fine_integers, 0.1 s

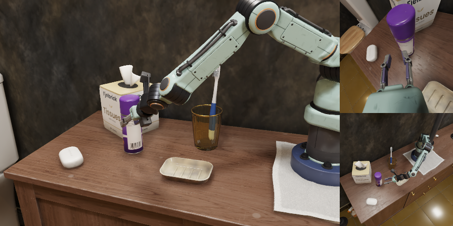R 322 -413 131, -18 -79 -59, -96 26 -6, 28. Camera 802 232 474, -65 -66 -37, -71 71 -3
32240,-41276,13122,13787,-18632,7705,2803

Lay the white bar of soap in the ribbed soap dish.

35926,-44652,11122,15935,-16867,9044,2802
